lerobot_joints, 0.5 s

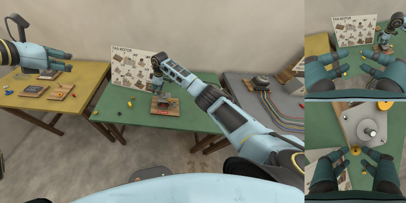R joints 65 14 -56 56 -125 97 66, 595 -129 940, 0 1 -100, -84 54 0, 28, tips 19 -22 131, 19 22 131, -19 22 131, -19 -22 131. L joints 44 48 -5 120 -106 88 -85, 523 225 1237, 67 -47 -57, -58 -82 0, 24, tips 19 20 109, 19 -20 109, -19 -20 109, -19 20 109. Torso joints 750. Base. Camera 128 -12 1443, 60 -11 -79, -17 -99 0
{"right_j1.pos": 65.3, "right_j2.pos": 13.5, "right_j3.pos": -56.0, "right_j4.pos": 56.1, "right_j5.pos": -125.3, "right_j6.pos": 96.9, "right_j7.pos": 65.6, "right_grip.pos": 25, "right_thumb_x.pos": 18.7, "right_thumb_y.pos": -22.0, "right_thumb_z.pos": 131.0, "right_index_x.pos": 18.6, "right_index_y.pos": 22.3, "right_index_z.pos": 131.2, "right_middle_x.pos": -18.6, "right_middle_y.pos": 21.7, "right_middle_z.pos": 131.0, "right_ring_x.pos": -18.6, "right_ring_y.pos": -22.0, "right_ring_z.pos": 131.0, "left_j1.pos": 43.5, "left_j2.pos": 48.4, "left_j3.pos": -4.8, "left_j4.pos": 120.0, "left_j5.pos": -106.5, "left_j6.pos": 87.7, "left_j7.pos": -84.7, "left_grip.pos": 21, "left_thumb_x.pos": 18.6, "left_thumb_y.pos": 20.2, "left_thumb_z.pos": 109.0, "left_index_x.pos": 18.6, "left_index_y.pos": -19.9, "left_index_z.pos": 109.2, "left_middle_x.pos": -18.6, "left_middle_y.pos": -20.4, "left_middle_z.pos": 108.9, "left_ring_x.pos": -18.6, "left_ring_y.pos": 20.5, "left_ring_z.pos": 108.8, "t1.pos": 750.3, "forward.pos": 0.0, "left.pos": 0.0, "turn_left.pos": 0.0}

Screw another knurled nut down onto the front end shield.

{"right_j1.pos": 65.6, "right_j2.pos": 16.6, "right_j3.pos": -60.1, "right_j4.pos": 61.4, "right_j5.pos": -121.2, "right_j6.pos": 96.3, "right_j7.pos": 32.6, "right_grip.pos": 25, "right_thumb_x.pos": 18.7, "right_thumb_y.pos": -22.5, "right_thumb_z.pos": 131.1, "right_index_x.pos": 18.6, "right_index_y.pos": 22.6, "right_index_z.pos": 131.2, "right_middle_x.pos": -18.6, "right_middle_y.pos": 21.3, "right_middle_z.pos": 130.8, "right_ring_x.pos": -18.6, "right_ring_y.pos": -22.5, "right_ring_z.pos": 131.1, "left_j1.pos": 43.7, "left_j2.pos": 48.4, "left_j3.pos": -4.9, "left_j4.pos": 120.0, "left_j5.pos": -106.6, "left_j6.pos": 87.7, "left_j7.pos": -84.6, "left_grip.pos": 21, "left_thumb_x.pos": 18.6, "left_thumb_y.pos": 20.4, "left_thumb_z.pos": 108.9, "left_index_x.pos": 18.6, "left_index_y.pos": -20.0, "left_index_z.pos": 109.1, "left_middle_x.pos": -18.6, "left_middle_y.pos": -20.1, "left_middle_z.pos": 108.7, "left_ring_x.pos": -18.6, "left_ring_y.pos": 20.5, "left_ring_z.pos": 108.7, "t1.pos": 750.3, "forward.pos": 0.0, "left.pos": 0.0, "turn_left.pos": 0.0}
